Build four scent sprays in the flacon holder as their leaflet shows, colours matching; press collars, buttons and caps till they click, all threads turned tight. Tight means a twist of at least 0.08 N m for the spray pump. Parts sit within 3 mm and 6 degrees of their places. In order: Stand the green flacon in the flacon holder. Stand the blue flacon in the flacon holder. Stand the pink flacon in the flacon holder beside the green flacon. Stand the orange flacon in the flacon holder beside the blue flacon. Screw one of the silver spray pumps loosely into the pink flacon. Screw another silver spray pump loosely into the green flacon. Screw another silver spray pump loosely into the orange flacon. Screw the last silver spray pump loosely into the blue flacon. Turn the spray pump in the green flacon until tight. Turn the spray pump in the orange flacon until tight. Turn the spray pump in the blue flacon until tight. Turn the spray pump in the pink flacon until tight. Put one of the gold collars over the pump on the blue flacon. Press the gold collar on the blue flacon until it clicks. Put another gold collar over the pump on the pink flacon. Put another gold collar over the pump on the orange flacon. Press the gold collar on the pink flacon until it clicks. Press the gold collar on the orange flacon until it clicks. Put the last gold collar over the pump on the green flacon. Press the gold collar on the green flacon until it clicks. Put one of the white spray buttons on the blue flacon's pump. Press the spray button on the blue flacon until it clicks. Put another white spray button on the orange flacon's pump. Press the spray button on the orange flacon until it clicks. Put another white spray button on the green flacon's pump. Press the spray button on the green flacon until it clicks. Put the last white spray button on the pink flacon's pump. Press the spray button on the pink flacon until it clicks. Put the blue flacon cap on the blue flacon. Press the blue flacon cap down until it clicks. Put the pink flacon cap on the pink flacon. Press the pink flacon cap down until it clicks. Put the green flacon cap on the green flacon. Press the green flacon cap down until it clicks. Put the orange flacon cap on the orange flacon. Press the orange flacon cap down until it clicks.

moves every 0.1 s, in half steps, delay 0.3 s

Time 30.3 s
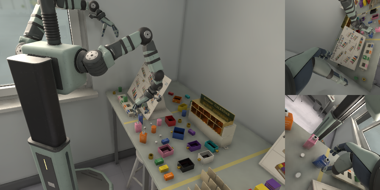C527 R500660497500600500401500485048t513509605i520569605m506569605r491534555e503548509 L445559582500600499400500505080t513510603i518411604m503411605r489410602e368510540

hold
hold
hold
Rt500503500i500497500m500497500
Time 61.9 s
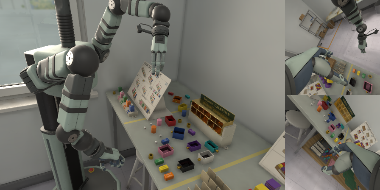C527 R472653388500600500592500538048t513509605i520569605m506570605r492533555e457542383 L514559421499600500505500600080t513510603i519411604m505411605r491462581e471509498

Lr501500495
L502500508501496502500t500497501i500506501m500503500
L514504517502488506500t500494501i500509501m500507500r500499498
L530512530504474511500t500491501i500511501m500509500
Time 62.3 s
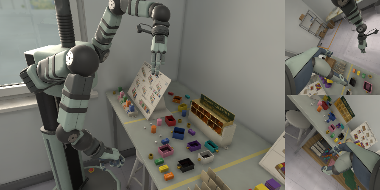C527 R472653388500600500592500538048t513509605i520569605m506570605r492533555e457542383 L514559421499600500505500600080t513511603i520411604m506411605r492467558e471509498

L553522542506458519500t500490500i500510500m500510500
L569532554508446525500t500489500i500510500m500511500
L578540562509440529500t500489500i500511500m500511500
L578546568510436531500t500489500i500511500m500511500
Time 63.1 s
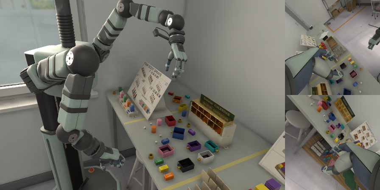C527 R472653388500600500592500538048t513509605i520569605m506570605r492533555e457542383 L536571440469595499446483583040t513488605i520437606m505434605r492466556e481514505

L557556583510436524500t500491498i500506499m500506499r500500499
L552558586512436524500t499500500i500501500m500501500r500500499
L546556586512438524500t500501500i500499500r501500500
L540556588513438523500r500500501
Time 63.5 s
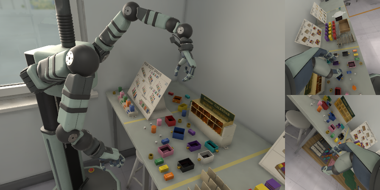C527 R472653388500600500592500538048t513509605i520569605m506570605r492533555e457542383 L548583456453587487420464548028t513481604i520441605m505440605r492466556e487518510

L537558591513438521500
L533558592514438519500
L527558594514438519500
L521558594514440519500
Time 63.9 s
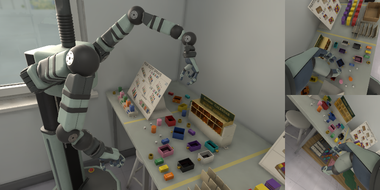C527 R472653388500600500592500538048t513509605i520569605m506570605r492533555e457542383 L557593471448581474415449511029t513482604i520440605m505440605r492466556e491521513

L515556596516440518500
L511554597515440516500
L508552598517442514500
L502552600519442513500
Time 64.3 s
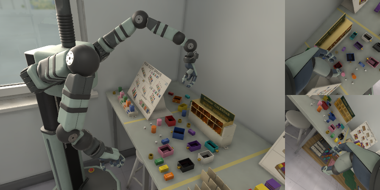C527 R472653388500600500592500538048t513509605i520569605m506570605r492533555e457542383 L563607493453577457431438464029t513482604i520440605m505440605r492466556e497528519

L495550600519444513500
L492548601521442512500
L487544600521442512500
L483542602522444510500
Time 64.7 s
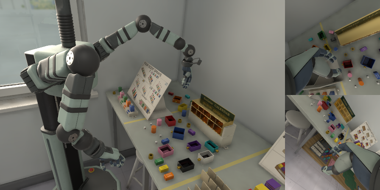C527 R472653388500600500592500538048t513509605i520569605m506570605r492533555e457542383 L564618514465579449459438433029t513482604i520440605m505440605r492466556e501534523

L476540599524446509500
L473536601524446509500
L470532599526448509500
L466528601527448506500
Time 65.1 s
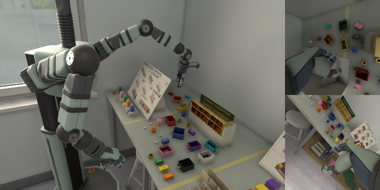C527 R472653388500600500592500538048t513509605i520569605m506570605r492533555e457542383 L562628535480584450497449414029t513482604i520440605m505440605r492466556e504540527

L461526598527448506500
L457522597529448506500
L454518596531450505500
L449514593531452505500
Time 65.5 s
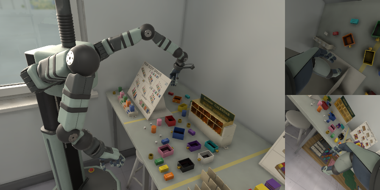C527 R472653388500600500592500538048t513509605i520569605m506570605r492533555e457542383 L555635557492592461534466412029t513482604i520440605m505440605r492466556e506546532

L447510592532452503500
L449506585530456503500
L456502568526464502500
L462502554521472502500
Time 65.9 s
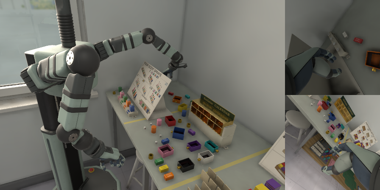C527 R472653388500600500592500538048t513509605i520569605m506570605r492533555e457542383 L546639578499598481565486425029t513482604i520440605m505440605r492466556e507552536

L470504539517478501500
L477516526513486500500
L488536510506494500500
L494550502
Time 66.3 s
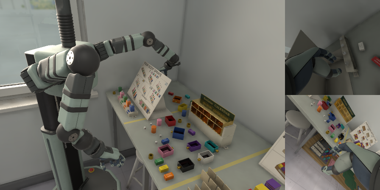C527 R472653388500600500592500538048t513509605i520569605m506570605r492533555e457542383 L538640590500600497580498440029t513482604i520440605m505440605r492466556e508557539

L497550499
L497538499
L497518499
hold
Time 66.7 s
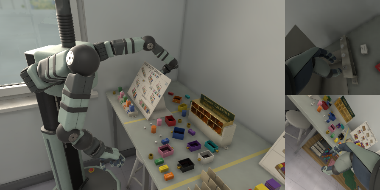C527 R472653388500600500592500538048t513509605i520569605m506570605r492533555e457542383 L537649592500600500582500442029t513482604i520440605m505440605r492466556e509564541

hold
hold
L497498497
hold
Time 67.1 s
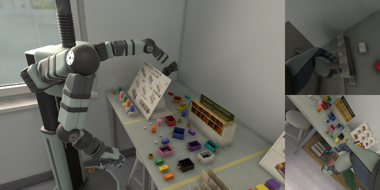C527 R472653388500600500592500538048t513509605i520569605m506570605r492533555e457542383 L537652592500600500582500442029t513482604i520440605m505440605r492466556e509566541

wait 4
L497496497
L496496495
hold
L497498497
hold
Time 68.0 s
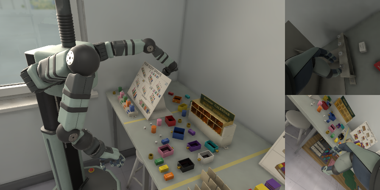C527 R472653388500600500592500538048t513509605i520569605m506570605r492533555e457542383 L537651592500600500582500442029t513482604i520440605m505440605r492466556e509565541

hold
L496510499
L493528498
L492538496
L495538497
